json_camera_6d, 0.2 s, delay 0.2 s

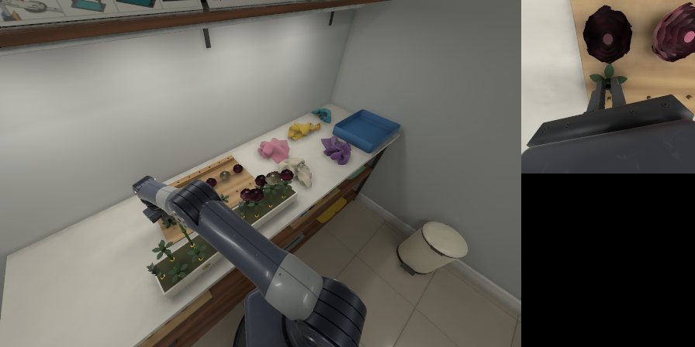R -402 205 835, 0 69 73, 59 -59 56, 14. Base. Camera 774, 0 -69 -72
{"arm": {"position": [-0.402, 0.205, 0.835], "rotation": [-0.808, -0.426, 0.407, 0.589, -0.587, 0.555], "gripper": 0.014}, "base": [0.000, 0.000, 0.000]}

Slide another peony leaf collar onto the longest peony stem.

{"arm": {"position": [-0.399, 0.186, 0.810], "rotation": [-0.808, -0.427, 0.406, 0.589, -0.587, 0.555], "gripper": 0.000}, "base": [0.000, 0.000, 0.000]}
